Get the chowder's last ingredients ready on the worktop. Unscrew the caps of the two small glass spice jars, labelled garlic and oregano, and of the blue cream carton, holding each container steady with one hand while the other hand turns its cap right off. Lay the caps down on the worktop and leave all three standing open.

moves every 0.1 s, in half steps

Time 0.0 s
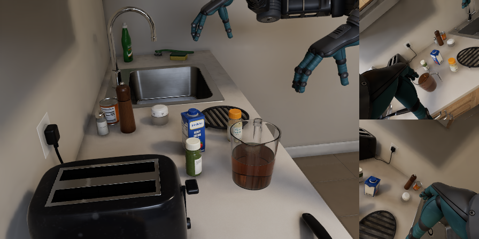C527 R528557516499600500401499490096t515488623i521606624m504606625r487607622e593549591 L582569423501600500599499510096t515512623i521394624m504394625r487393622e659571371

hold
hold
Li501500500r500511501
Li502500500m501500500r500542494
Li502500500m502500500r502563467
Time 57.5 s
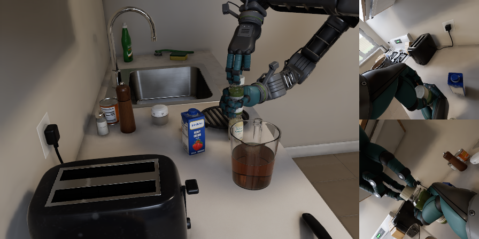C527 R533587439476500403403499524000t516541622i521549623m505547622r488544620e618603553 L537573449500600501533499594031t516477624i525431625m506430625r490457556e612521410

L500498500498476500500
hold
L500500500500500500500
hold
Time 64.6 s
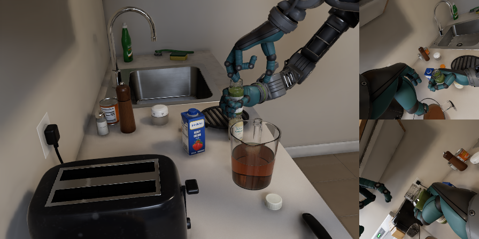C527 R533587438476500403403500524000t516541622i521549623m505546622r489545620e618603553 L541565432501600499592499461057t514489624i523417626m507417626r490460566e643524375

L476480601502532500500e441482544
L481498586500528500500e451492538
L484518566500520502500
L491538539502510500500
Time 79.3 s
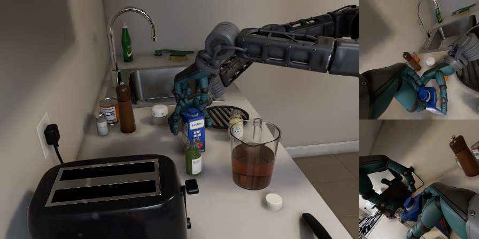C527 R506608454512527405401500488084t515497625i521596626m504596625r488597622e590574560 L507594453500600500581500441040t515481624i523425625m506425625r490460566e610552410

hold
hold
Rt500503500i500496500m500495500r500496500
R500500500500500502500
Rm500495500r500496500
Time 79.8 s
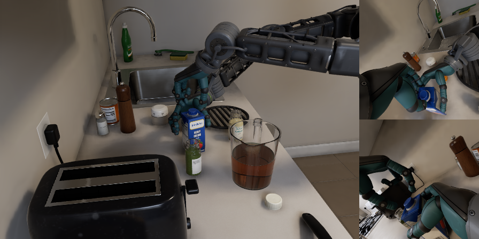C527 R506608454511527405401500488077t515500625i521593626m504592625r488593622e590574560 L507594454500600500581500441040t515481624i523425625m506425625r490460566e610552410

Rt500502500i500497500m500495500r500496500
R500500500500500502500t500503500i500497500m500495500r500496500
Ri500497500m500495500r500495500
R500500500i500497500m500495500r500495500
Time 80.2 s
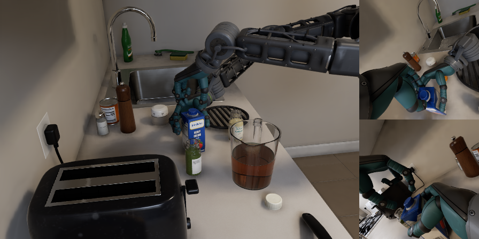C527 R506608454511527404401499488070t515503625i521590626m504587625r488589622e590575560 L507594454500600500581500441040t515481624i524425625m506425625r490460566e610552410

Rt500502500i500497500m500495500r500495500
R500498500500500498500i500497500m500495500r500495500
R500500500t500502500i500497500m500495500r500495500 L500502500
Ri500497500m500495500r500495500 L500510500
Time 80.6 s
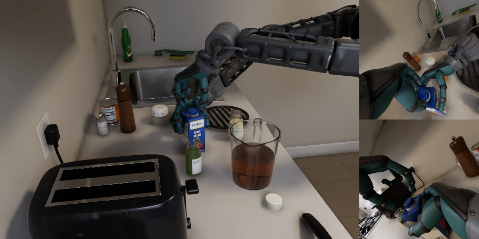C527 R506608454511527405401499488063t515505625i521586626m504580625r488582622e590574560 L507594454500600500581500441040t515481624i524425625m506425625r490460566e610552410

Rt500502500i500496500m500495500r500495500 L500518500
R500500500500500498500i500496500m500495500r500495500 L500516500
Rt500502500i500496500m500495500r500495500
Rt499498500i500496500m499500500r499500500
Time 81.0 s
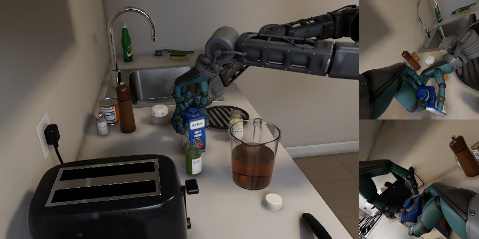C527 R506608454512528405401500488058t515505625i521581626m504575626r488577622e590574560 L507596454500600500581500441040t515481624i523425625m506425625r490460566e610553409

Ri500495500
Rt500499500i500495500m500502500r500502500
Rt500498500i500494500
Ri500494500
